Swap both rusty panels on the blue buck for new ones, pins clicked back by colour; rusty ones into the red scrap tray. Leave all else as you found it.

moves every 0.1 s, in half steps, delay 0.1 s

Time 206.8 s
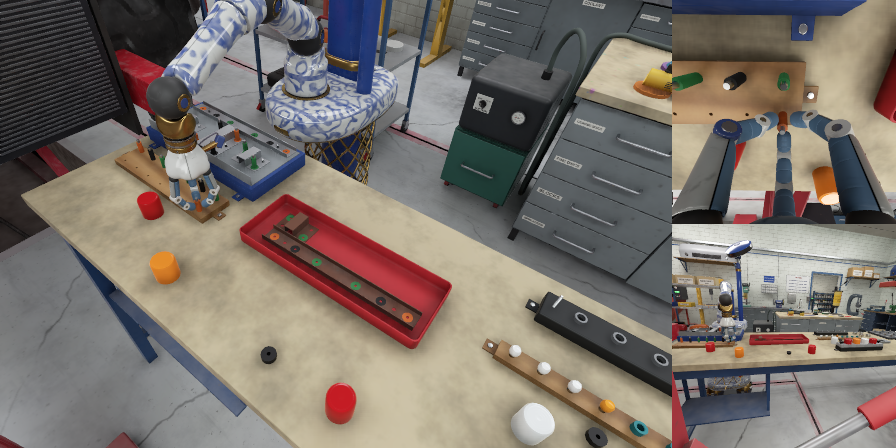C546 R432649411501600500541500409014t500486647i513508647m487508646e463565482

Rt500505500i496498500m503498500
Rt500505500i496498500m504498500
Rt500499500i498499500m499500500
R500498500t500506497i493496496m507496496
R500484500t500512493i486492491m514492491
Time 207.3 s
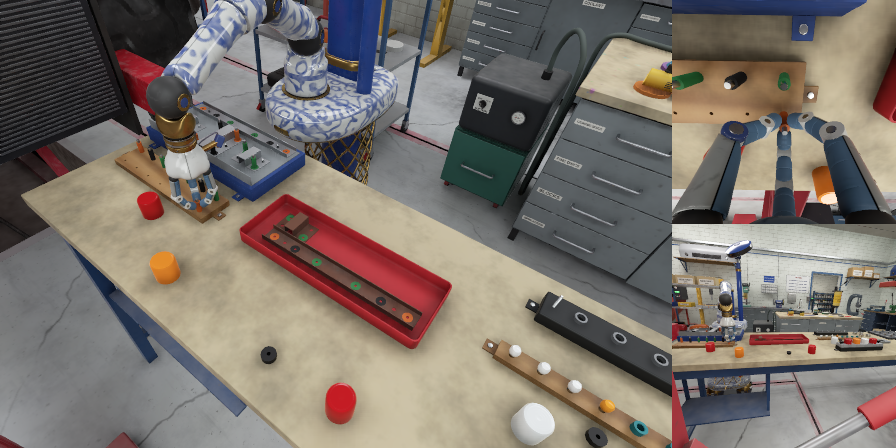C546 R432649411501600500541500409009t500488647i510506647m488507647e463565482

R500466500t500514493i485491490m517491490
R502444501t500510494i488493492m513492492
R503428503t500510495
R518418521
R536424542i488492492m514492492
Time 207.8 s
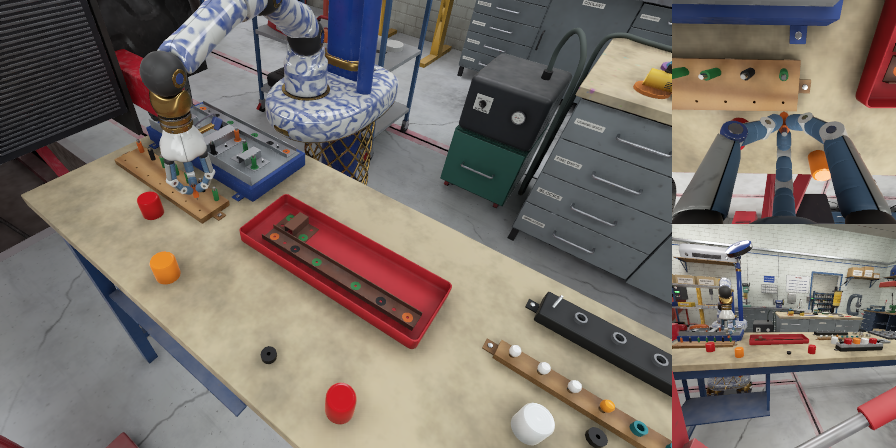C546 R432636412500600500541500409007t500490646i509506646m489507646e463562485

R554450563t500511494e548420557
R566480578t500512493i486491491m516491490
R572494585502502501500t500514492i484490490m517490489
R573498587i484490489m518489488
R571500586
